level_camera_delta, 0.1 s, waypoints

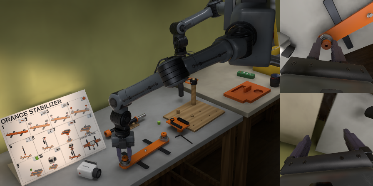R 189 945 2053, 0 100 0, -30 0 -96, 94. L -127 998 1332, 0 100 0, 100 0 0, 32. Base. Camera 1049, -3 46 89, 100 6 0

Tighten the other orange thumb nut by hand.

R500499500 L500500500500500500504 B500500500
